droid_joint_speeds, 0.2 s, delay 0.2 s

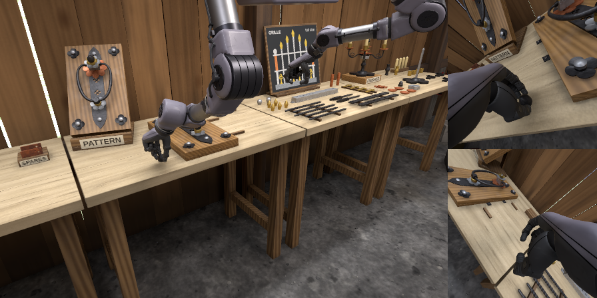R joints -54 40 140 19 -43 7, 230 -300 1033, 0 0 -100, 90 43 0, 14, tips 16 26 108, 23 66 110, 5 43 74, -11 40 66, -27 38 59. L joints -37 6 101 -18 -28 35, 242 328 860, 3 0 -100, -96 -28 -3, 20, tips 15 -29 124, 22 -65 125, 5 -64 126, -11 -40 61, -27 -38 55. Torso joints 663. Base. Camera -667 610 1323, 78 -46 -43, -52 -85 -3

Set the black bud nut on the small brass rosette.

[0.00, 0.00, 0.00, 0.00, 0.00, 0.01, 0.86, 0.000, 0.000, 0.000, 0.000, 0.000, 0.000, 0.000, 0.000, 0.000, 0.000, 0.000, 0.000, 0.000, 0.000, 0.000, -0.19, 0.09, 0.63, 0.15, -0.44, -0.09, 0.94, 0.000, 0.000, 0.000, 0.000, 0.000, 0.000, 0.000, 0.000, 0.000, 0.000, 0.000, 0.000, 0.000, 0.000, 0.000, 0.000, 0.000, 0.000, 0.00]
